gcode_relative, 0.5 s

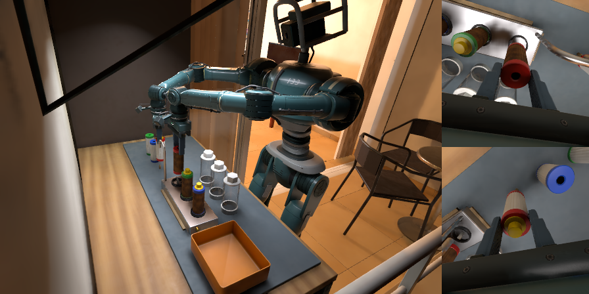R 513 -297 170, 0 1 -100, -33 -94 -1, 40. L 499 -97 212, 0 1 -100, 3 -100 -1, 41. Base. Camera 824 744 671, -47 -77 -44, -87 49 7

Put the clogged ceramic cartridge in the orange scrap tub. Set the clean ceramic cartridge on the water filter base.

T1 G91 G1 X-32.6 Y93.7 Z26.1 A0.0 B0.0 C0.0 S30.4
T2 G91 G1 X-30.9 Y82.2 Z67.1 A-0.4 B0.0 C-0.1 S31.3
